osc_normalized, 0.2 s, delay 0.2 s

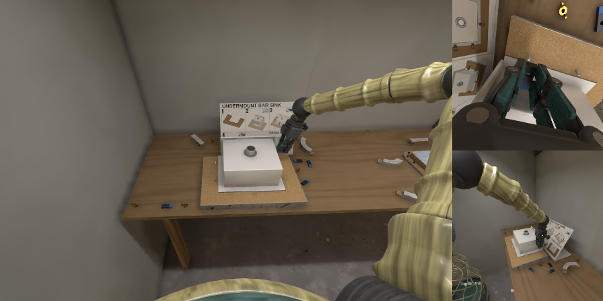R 739 -541 975, 6 17 -98, -96 28 -1, 17. Base. Head -19 41. Camera 129 -28 1609, 71 -24 -66, -32 -95 0

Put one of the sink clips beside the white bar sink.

[0.004, 0.010, -0.115, 0.000, 0.000, 0.000, 1.00, 0.000, 0.000, 0.000, 0.000, 0.000]
